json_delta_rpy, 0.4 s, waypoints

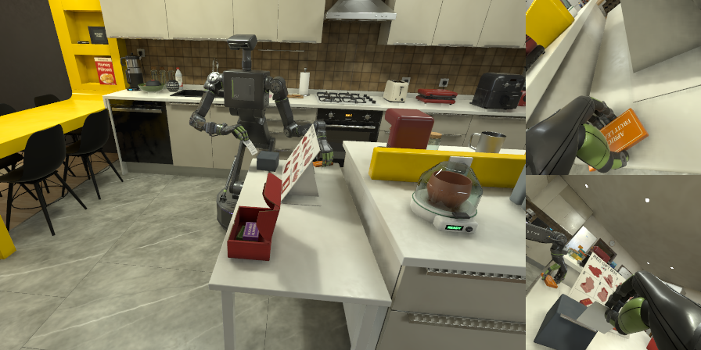R 455 148 898, 9 77 -63, 6 63 78, 0, tips 15 39 123, 21 51 125, 4 52 124, -12 53 122, -27 50 109. L 311 575 755, 0 -1 -100, -83 -56 1, 53, tips 16 -12 124, 21 -80 126, 4 -81 125, -13 -79 122, -27 -80 110. Base. Camera 1888 655 1394, -87 -24 -43, -28 96 2

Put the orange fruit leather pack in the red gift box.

{"right": {"position": {"x": 9.1, "y": -70.2, "z": 3.3}, "rotation": {"roll": 0.5, "pitch": -0.5, "yaw": -17.7}, "thumb": {"thumb_x": 0.2, "thumb_y": 1.9, "thumb_z": -0.5}, "index": {"index_x": -0.8, "index_y": -3.0, "index_z": -0.9}, "middle": {"middle_x": 0.0, "middle_y": -1.3, "middle_z": -0.7}, "ring": {"ring_x": 0.0, "ring_y": -0.1, "ring_z": 0.0}, "little": {"little_x": 0.0, "little_y": -1.0, "little_z": 0.0}}, "left": {"position": {"x": -0.4, "y": -0.1, "z": -1.3}, "rotation": {"roll": 0.0, "pitch": 0.0, "yaw": -0.4}, "grip": 0.52, "thumb": {"thumb_x": -0.4, "thumb_y": -1.7, "thumb_z": 0.0}, "index": {"index_x": 0.7, "index_y": 1.7, "index_z": 0.0}, "middle": {"middle_x": -1.0, "middle_y": 2.1, "middle_z": 0.1}, "ring": {"ring_x": 0.0, "ring_y": 0.9, "ring_z": 0.0}, "little": {"little_x": 0.0, "little_y": 2.9, "little_z": 0.0}}, "base": {"forward": -0.3, "left": 0.2, "turn_left": 0.0}}
